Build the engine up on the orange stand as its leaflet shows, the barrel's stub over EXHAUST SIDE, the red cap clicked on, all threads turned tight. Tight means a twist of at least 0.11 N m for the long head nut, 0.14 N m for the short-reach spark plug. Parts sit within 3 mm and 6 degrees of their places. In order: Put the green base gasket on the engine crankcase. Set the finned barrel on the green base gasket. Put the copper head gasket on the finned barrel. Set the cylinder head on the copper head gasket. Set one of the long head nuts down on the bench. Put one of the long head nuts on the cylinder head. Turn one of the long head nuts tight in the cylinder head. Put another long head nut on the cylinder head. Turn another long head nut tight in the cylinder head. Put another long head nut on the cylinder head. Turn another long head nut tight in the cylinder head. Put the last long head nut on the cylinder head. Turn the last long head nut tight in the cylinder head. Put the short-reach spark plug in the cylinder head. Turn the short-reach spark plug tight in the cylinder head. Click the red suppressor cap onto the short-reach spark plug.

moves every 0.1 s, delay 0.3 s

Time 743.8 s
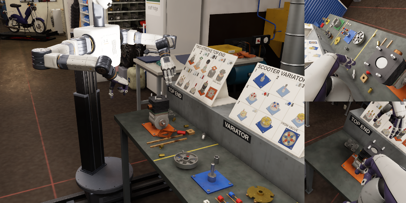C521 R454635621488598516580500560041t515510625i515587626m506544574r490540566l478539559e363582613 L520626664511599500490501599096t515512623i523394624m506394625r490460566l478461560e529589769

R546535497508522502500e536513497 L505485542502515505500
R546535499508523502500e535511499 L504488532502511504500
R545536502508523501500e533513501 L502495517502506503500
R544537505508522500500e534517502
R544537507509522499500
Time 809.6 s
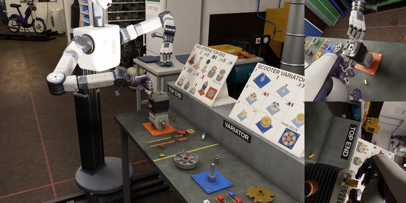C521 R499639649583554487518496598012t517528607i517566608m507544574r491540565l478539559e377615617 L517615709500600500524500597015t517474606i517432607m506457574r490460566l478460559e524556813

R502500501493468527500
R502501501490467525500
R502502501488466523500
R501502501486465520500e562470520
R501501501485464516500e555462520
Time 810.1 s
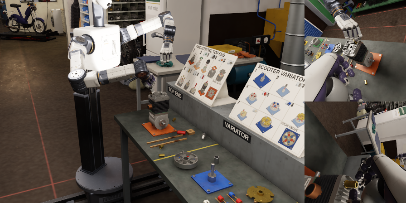C521 R498640650547587517471497596012t517528607i517566608m507544574r491540565l478539559e407611617 L517615709500600500524500597015t517474606i517432607m506457574r490460566l478460559e524556812

R500501500485463512500e545458519
R500502500486462509500t500505500i500495500e539458520
R500503500487462506500e533460520
R500502500490464504500i500494500e523464517
R499501500494475502500i501494500
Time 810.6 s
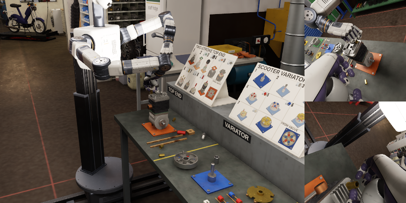C521 R497640651509599513423499564012t517528607i517566608m507544574r491540565l478539559e435596625 L517615709500600500524500597015t517474606i517432607m506457574r490460566l478460559e524556812

Ri501494499
R500500499499498500500t500496499i501494499
R500501499t500500498i500498498
Rt501505497i501495497m500500497r499501498l501501498
R501501500500514500500t501509496i502492494r500500497e498497497
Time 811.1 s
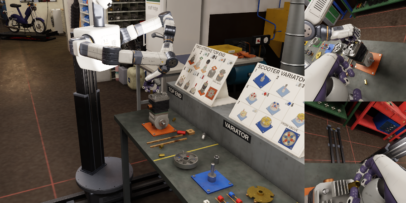C521 R496641650500600500402500521004t517533607i518559609m507544574r491540565l478539559e445583632 L517615709500600500524500597015t517474606i517432607m506457574r490460566l478460559e524556813

R502500500500537500500t501505498i501494497m500500497l501500497
R502500499500557499500i501494496m500500497r500500497l500500498e477502480
R502500498500566499500t500504498i501492496m500500497r500500497l500500498 Le499498499
R502500498500568500500t500505497i502491495m500500497l500500498
R501500498501568500500t500505497m500500497r500500497l501501498
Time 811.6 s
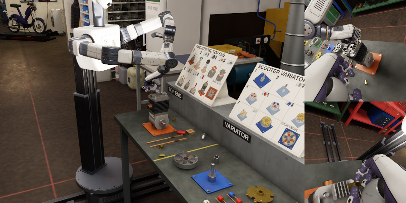C521 R496641650500600500408500539002t518534605i519558608m507544572r490540563l479540557e444582631 L517615709500600500524500597015t517474606i517432607m506457574r490460566l478460559e524556813

R501501497501568499500m500500497l500501498e442500470 Le500501500
R500500497500569499500m500500497r500501497l500501498
R499500497500566499500m500500497l500500498
R499500497501560499500m500500497l500501498e451487485 Le500500501
R499500497501554499500m500501498r499501499
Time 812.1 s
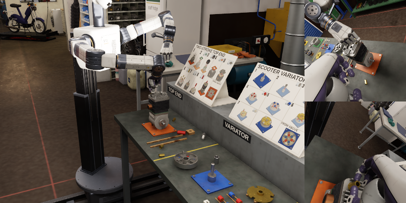C521 R497642650500600499493501600002t519534605i519558608m507544567r490540559l479540554e423584617 L517615709500600500524500597015t517474606i517432607m506457574r490460566l478460559e524555812

R499500498501548499500
R499500498501542499500
R498500498500537499500t499505498r500502499e489479500
R498500499500537500500e494488500
R498500499500538500500
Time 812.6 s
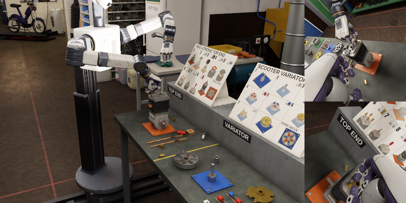C521 R497642649499600500578501562002t519534605i519558608m507545563r490541557l478542551e403577611 L517615709500600500524500597015t517474606i517432607m506457574r490460566l478460559e524555813

R498500499500541500500
R498500499500542500500
R498500499500547500500
R498500499500553500500
R498500500499560500500e547502513
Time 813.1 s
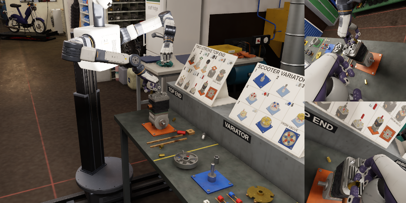C521 R497641649500600500600500504002t518534605i519559608m507545563r490543556l478542551e401573611 L517615709500600500524500597015t517474606i517432607m506457574r490460566l478460559e524555812

R498500500499565500500
R498500500499567500500e559502524
R499500501500567500500e557504528
R499500501500567501500e553489532
R499500502500566501500e548472537
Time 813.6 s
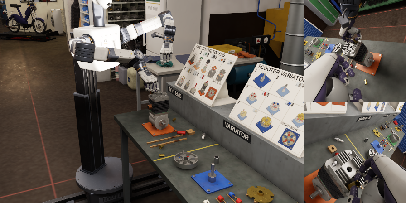C521 R496642649500600501565500424002t518534606i519558608m507545563r490543556l478542551e417574615 L517615709500600500524500597015t517474606i517432607m506457574r490460566l478460559e524555812

R499500502499567501500e543461541
R500499501499567501500e534470537
R500499501500537500500t500503499i500496498e518477524
R500499500501488499500t500499500i500500499
R499499499501449499500t500497500i500502500e482479491
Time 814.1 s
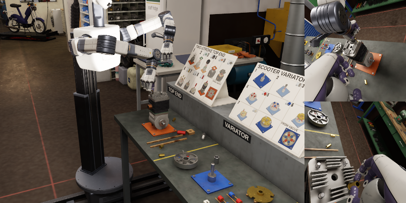C521 R496642650500600500461500408002t518534606i519558608m507545563r490543556l478542551e441567631 L517615708500600500524500597015t517474606i517432607m506457574r490460566l478460559e524555812

R499500498500434500500t500495500i500504500
R499500499500432500500t499494502i499507500m500499503r500498502l500499502e466482479
R499500500500432500500t499494502m500499507r500499504l501497503
R500499500500432500500t499498500m500498507r500497505l500498505e448501466
R500500499500432500500t500501499i499501500m500500506r500499506l500499503 L500500499
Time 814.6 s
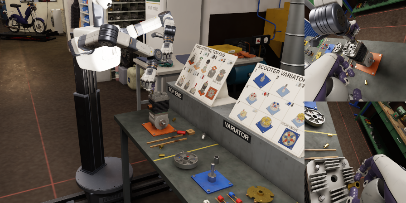C521 R496641649500600500477500403007t518531606i519560608m507545563r490543556l478542551e441556633 L517615708500600500524500597015t517474606i517432607m506457574r490460566l478460559e524555812

R500500499500434499500m500500505r500500504l500500502
R500500499501436499500r500500504l501500502e447505477
R501499500501444499500
R501499500500456499500r500500502
R501499500500466499500r500500501l500500502
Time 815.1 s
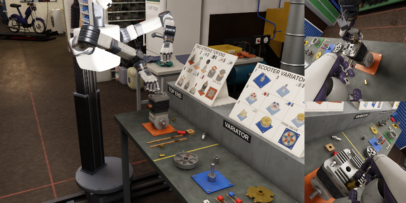C521 R496642649499600500577501436012t517528606i518566608m507543572r490540563l478539556e417556619 L517615708500600500524500597015t517474606i517432607m506457574r490460566l478460559e524556812

R501500500501471499500e494491502
R501499499501473499500l500500502
R501499500501474499500e496505498
R502499500500473500500e490527489
R501501500500472500500e489544485
